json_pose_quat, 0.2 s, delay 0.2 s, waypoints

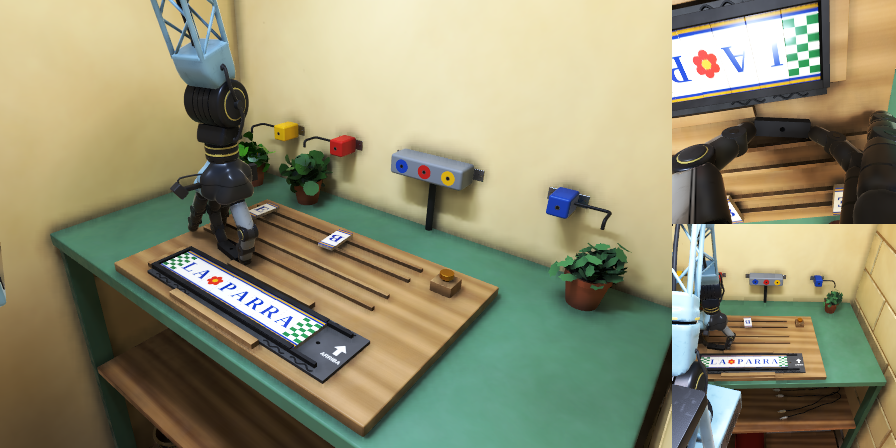R 529 116 861, 0 -1 -100, -9 100 -1, 70, tips 0 -50 175, 30 114 166, 0 44 175, -30 106 170. Camera 231 -704 1330, 49 75 -45, 84 -55 1
{"arm": {"position": [0.529, 0.116, 0.861], "rotation": [0.001, -0.044, 0.999, -0.004], "gripper": 0.070, "thumb": [0.000, -0.050, 0.175], "index": [0.030, 0.114, 0.166], "middle": [0.000, 0.044, 0.175], "ring": [-0.030, 0.106, 0.170]}}

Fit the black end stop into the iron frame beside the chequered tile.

{"arm": {"position": [0.517, 0.152, 0.861], "rotation": [0.001, -0.046, 0.999, 0.002], "gripper": 0.056, "thumb": [0.000, -0.044, 0.175], "middle": [0.000, 0.039, 0.175]}}
